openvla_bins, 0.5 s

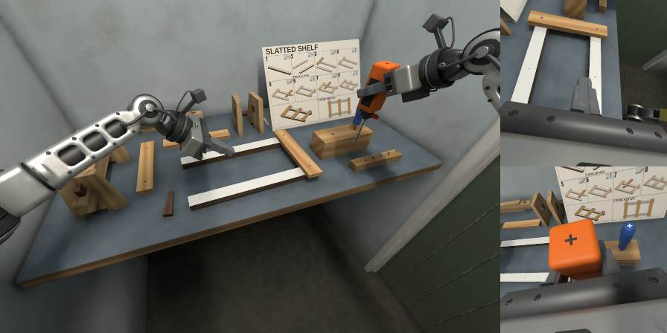R 293 -186 510, -39 -6 92, 88 -32 35, 42. L -55 -40 540, 75 33 57, 26 65 -71, 0. Base. Camera 456, 0 -74 -68

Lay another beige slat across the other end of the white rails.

192 137 155 128 128 128 3 75 72 139 118 63 97 0 128 128 128
